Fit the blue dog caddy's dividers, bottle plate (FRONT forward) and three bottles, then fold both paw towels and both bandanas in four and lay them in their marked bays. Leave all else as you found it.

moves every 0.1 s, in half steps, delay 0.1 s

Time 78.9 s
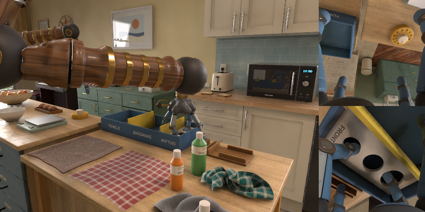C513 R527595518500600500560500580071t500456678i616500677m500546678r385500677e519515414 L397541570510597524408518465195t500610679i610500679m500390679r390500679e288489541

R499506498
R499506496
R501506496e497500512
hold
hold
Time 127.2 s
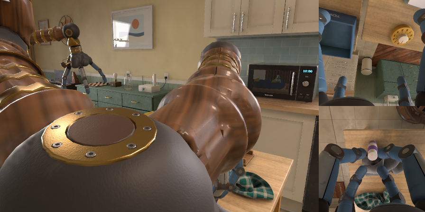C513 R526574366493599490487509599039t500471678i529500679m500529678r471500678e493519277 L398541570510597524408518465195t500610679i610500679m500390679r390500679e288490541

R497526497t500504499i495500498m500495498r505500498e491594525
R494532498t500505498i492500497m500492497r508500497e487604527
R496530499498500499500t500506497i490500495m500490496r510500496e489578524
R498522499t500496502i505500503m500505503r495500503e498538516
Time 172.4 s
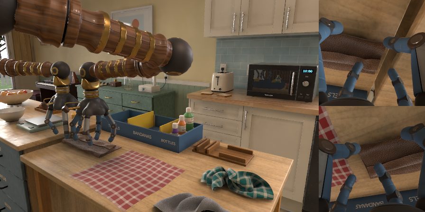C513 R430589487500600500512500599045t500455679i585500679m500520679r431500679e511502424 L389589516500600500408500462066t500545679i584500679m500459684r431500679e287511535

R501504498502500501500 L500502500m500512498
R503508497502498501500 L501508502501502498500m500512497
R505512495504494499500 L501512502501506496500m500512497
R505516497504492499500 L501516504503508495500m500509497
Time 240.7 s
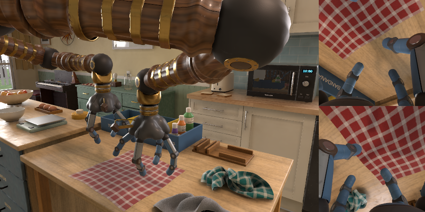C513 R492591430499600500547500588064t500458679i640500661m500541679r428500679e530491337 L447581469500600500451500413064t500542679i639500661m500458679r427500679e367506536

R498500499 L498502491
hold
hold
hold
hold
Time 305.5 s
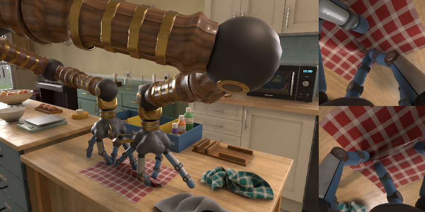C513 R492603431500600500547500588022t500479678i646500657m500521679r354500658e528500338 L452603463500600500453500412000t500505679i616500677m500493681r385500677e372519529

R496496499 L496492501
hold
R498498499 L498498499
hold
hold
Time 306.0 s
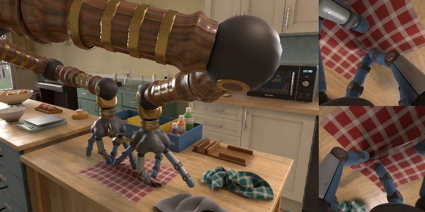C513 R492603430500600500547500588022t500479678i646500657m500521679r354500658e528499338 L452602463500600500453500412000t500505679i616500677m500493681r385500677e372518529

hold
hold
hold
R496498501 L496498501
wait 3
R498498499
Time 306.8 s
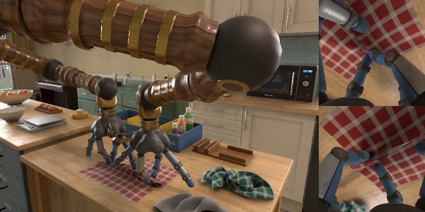C513 R492603431500600500547500588022t500479678i646500657m500521679r354500658e529499339 L451602463500600500453500412000t500505679i616500677m500493681r385500677e372518529

R498496499 L498498499t500483487i505500498m500531476r495500498
R498494499 Lt500513498i516500492m500496493r483500491
Lt500546502i527500483m500457499r478500487
R498496499 Lt500554501m500446500r480500488
R498496499 Lt500537501i514500489m500455503r484500488
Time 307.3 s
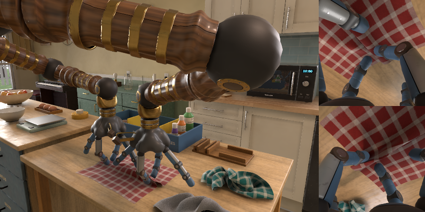C513 R492602431500600500547500588022t500479678i646500657m500521679r354500658e529499338 L451602463500600500453500412060t500543680i639500664m500464679r365500666e372518529

R498494499 Lt500518498i507500494m500475499r489500491
Lt500505499m500491499
hold
hold
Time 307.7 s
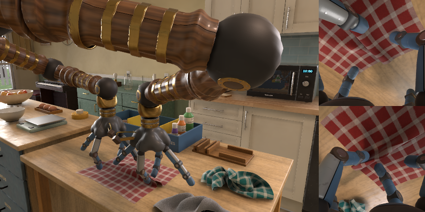C513 R492602431500600500547500588022t500479678i646500657m500521679r354500658e529499338 L451602463500600500453500412099t500559678i645500658m500440679r354500657e372518529

Lt500499500m500501500
Lm500501500
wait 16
L498500499
L498504499
L496506499
L496506499
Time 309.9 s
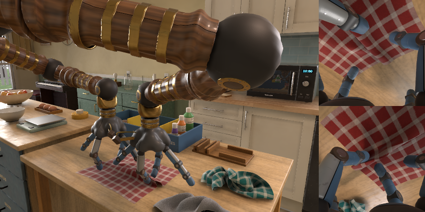C513 R492602431500600500547500588022t500479678i646500657m500521679r354500658e529499338 L451603463500600500453500412099t500559678i645500658m500441679r354500657e372519529

L498504501
L498504499
L496504499
L496504499
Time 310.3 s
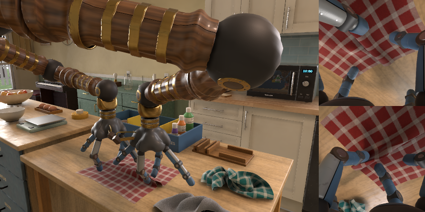C513 R492602431500600500547500588022t500479678i646500657m500521679r354500658e529499338 L451604463500600500453500412099t500559678i645500658m500441679r354500657e372519529

hold
L498502499
Lm500499500
hold
hold
Lt500501501m500499501
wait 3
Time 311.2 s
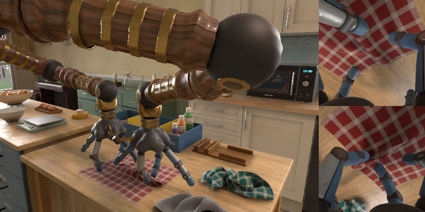C513 R492602431500600500547500588022t500479678i646500657m500521679r354500658e529499338 L452604463500600501453501412099t500560679i645500658m500441679r354500657e372519529

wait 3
Lt500501500
hold
Lm499498501
hold
hold
Rt500498500m500503500 Lt500502500m500496501
Rt500492500m500508500 L496504499t500508499m500490500
Rt500487500m500514500 Lt500515500m500482500
Rt500483501m500517501 Lt500522499m500474499
Rt500482501m500519501 L498504501t500526498m500470498
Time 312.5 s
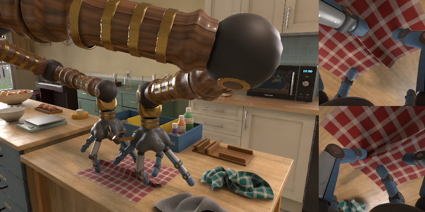C513 R492602431500600500547500588046t500466678i646500657m500532679r354500658e529499338 L451604463500600501453501412127t500574679i645500658m500428679r354500657e372519529

Rt500482500m500519500 Lt500526498m500468497
Rt500482500m500519500 Lt500515500m500469495
Rt500486500m500516500 Lt500509501m500474495
Rt500491500 Lt500504502m500497501
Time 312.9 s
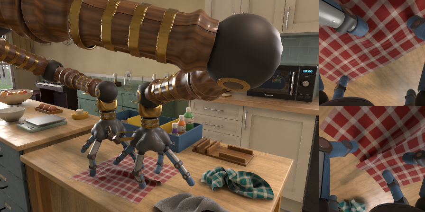C513 R492602431500600500547500588091t500444679i646500657m500555679r354500658e529499338 L451604464500600500453500412188t500598678i645500658m500390675r354500657e372520529

Lt500502501m500510504
Lt500499501m500515505
Lt500498500
L496500499501500498500t500500501
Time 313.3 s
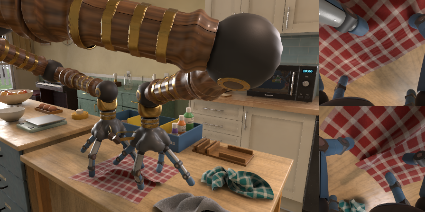C513 R492601431500600500547500588099t500440679i646500657m500559679r354500658e529499338 L451604464500600500453500412182t500600679i645500658m500399678r354500657e372520529

Lt500491502i497500503m500518503r504500503
R496498501 Lt500480503i493500506m500533504r507500506
L498502499t500473502i492500506m500541502r508500506
Lt500480500i492500506m500531500r508500506
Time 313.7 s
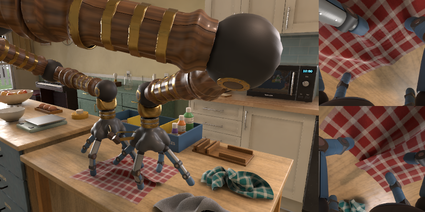C513 R492601431500600500547500588099t500440679i646500657m500559679r354500658e529499338 L451604464501600500453501412155t500589681i641500662m500415681r358500661e371520529

Lt500491499i492500506m500513499r508500506
Lt500490497i492500505m500505497r508500505
Li492500505m500501498r508500505
Li492500505r508500505
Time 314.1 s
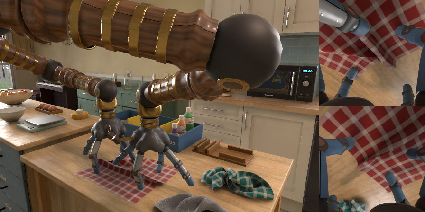C513 R492602431500600500547500588099t500440679i646500657m500559679r354500658e529499338 L452604464501600500453501412115t500571679i630500669m500436678r369500669e371520529

Lt500493500i492500505m500504500r507500504
Lt500495500i495500503m500503500
Li502500499m500502500r499500500
Li508500495m500502500r494500497
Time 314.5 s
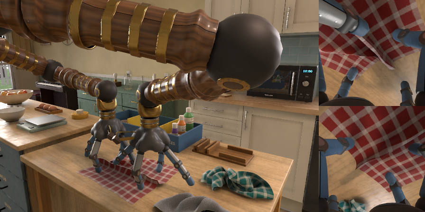C513 R492601431500600500547500588099t500440679i646500657m500559679r354500658e529499338 L451604464500600500453501412109t500566678i624500673m500438678r375500672e371520529

Lt500498500i510500494r491500495
Li510500494m500501501r491500494
Lt500499500i508500494m500500501r492500494
Li506500495r493500495
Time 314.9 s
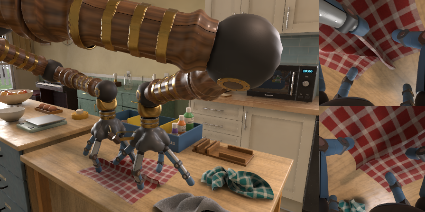C513 R492601431500600500547500588099t500440679i646500657m500559679r354500658e529499338 L452604464501600500453501412107t500565678i637500665m500438678r365500666e371520529

Li506500495r495500496
Lr496500497
Li508500493r497500498
R498498499 Lr497500498
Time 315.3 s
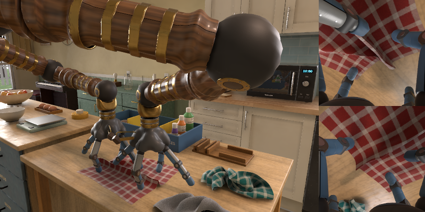C513 R492601431500600500547500588099t500440679i646500657m500559679r354500658e529499338 L452604464501600501453501412107t500565678i641500662m500438678r359500662e371520529

Li503500497
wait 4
Lr499500499
R498500499
R498504499
R496506499
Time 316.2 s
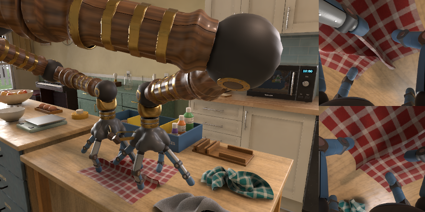C513 R492602431500600500547500588100t500440679i646500657m500559679r354500658e529499338 L452604464501600501453501412107t500565678i640500663m500438678r357500660e371520529

R496506499
R498506499
R498504499
R498502501
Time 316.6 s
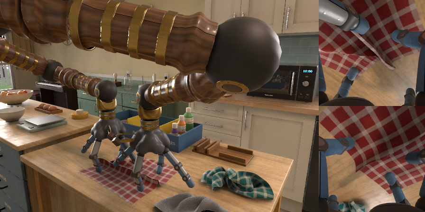C513 R492603431500600500547500588100t500440679i646500657m500559679r354500658e528500338 L452604464501600501453501412107t500565678i640500663m500438678r356500659e371520529

R498502501
R496502499
R496502499
hold
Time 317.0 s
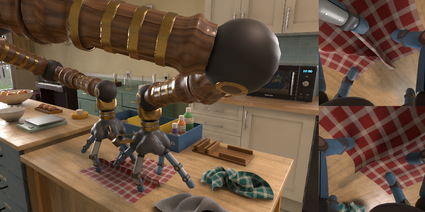C513 R492604431500600501547499588099t500440679i646500657m500559679r354500658e528500338 L451604464501600501453501412107t500565678i640500663m500438678r356500659e371520529

hold
Rt500495500m500506500
Rt500488500m500513500
R498502499t500481500m500521500
Rt500476499m500527499
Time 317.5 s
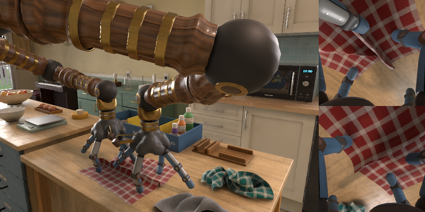C513 R492604431500600501547499588119t500429679i646500657m500568678r354500658e528501338 L451604464501600501453501412107t500565678i640500663m500438678r356500659e371520529

Rt500473498m500531498
Rt500473497m500530497
Rt500482497m500523496
Rt500501501m500502500
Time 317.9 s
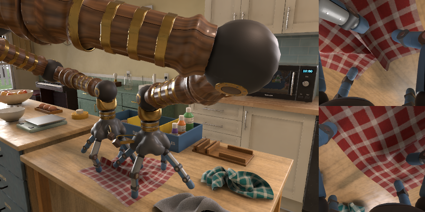C513 R492604431500600500547500588186t500397676i646500657m500603676r354500658e528501339 L452604464501600501453501412107t500565678i640500663m500438678r356500659e371520529

Rt500511502m500490502
Rm500487503
Rt500506501m500491502
Rt500501501
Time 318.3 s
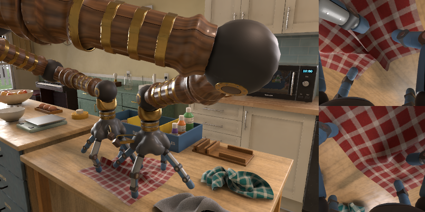C513 R492604431500600500547500588167t500407678i646500657m500594678r354500658e528501339 L451604464501600501453501412107t500565678i640500663m500438678r356500659e371520529

Rt500509502i497500502m500479502r504500503
Rt500521502i494500505m500462500r507500506
Rt500527501i492500506m500456498r508500506
Rt500520499i492500506m500472497r508500506
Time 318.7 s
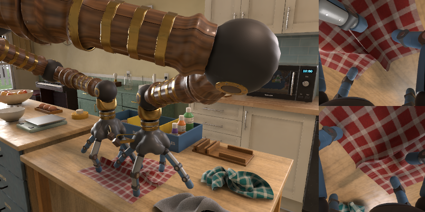C513 R492604431500600500547500588120t500423680i641500662m500562679r360500662e528500339 L451604464501600501453501412107t500565678i640500663m500438678r356500659e371520529

R498504499t500514498i492500506r508500506
Ri492500506m500501499r508500505
Rt500509499i492500505m500499500r508500505
Ri492500505m500499501r508500505
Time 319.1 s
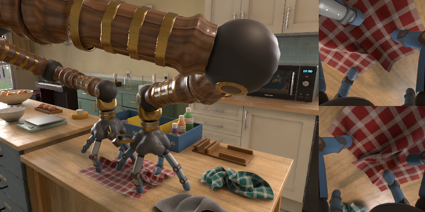C513 R492604431499600500547501588095t500437678i631500669m500552677r370500669e528500339 L452604464501600501453501412107t500565678i640500663m500438678r356500659e371520529

Ri492500505m500499501r507500504
Ri495500503r504500503
Ri501500499m500500501r498500499
Ri507500496m500501501r493500496
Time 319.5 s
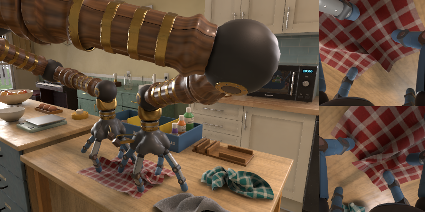C513 R492604431500600500547500588090t500441678i625500673m500551677r375500672e528501339 L451604464501600501453501412107t500565678i640500663m500438678r356500659e371520529

Rt500501501i510500494r491500494
Ri510500494r490500494
Ri508500495r492500494
Ri506500495r494500495
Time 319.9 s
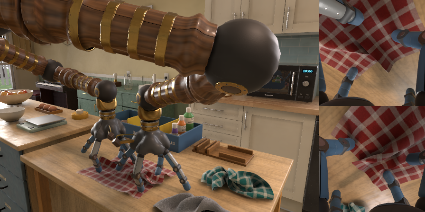C513 R492604431500600500547500588089t500442679i637500665m500551678r364500665e528500339 L451604464501600501453501412107t500565678i640500663m500438678r356500659e371520529

Ri504500497r496500496
Ri504500497r496500497
Rr496500498
Ri503500497
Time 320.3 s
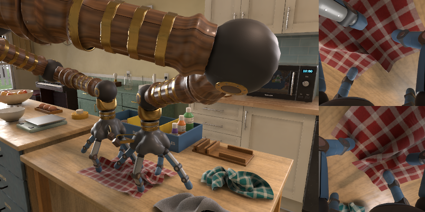C513 R492604431500600500547500588089t500442679i642500661m500551678r358500661e528500339 L451604464501600501453501412107t500565678i640500663m500438678r356500659e371520529

Rr499500499
Rr499500499 Lt500521500m500484501
Lt500516501
Lt500520499m500484500
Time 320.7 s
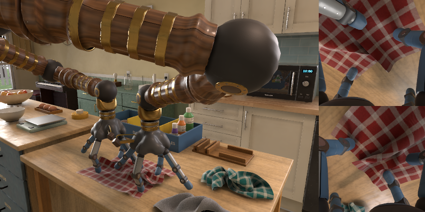C513 R492604431500600500547500588089t500442679i640500663m500551678r359500662e528500339 L451604463501600501453501412129t500579679i640500663m500430679r356500659e371520529

Lt500509501m500487500
Lt500504502m500490501
Lt500501503
Lt500503502m500494501
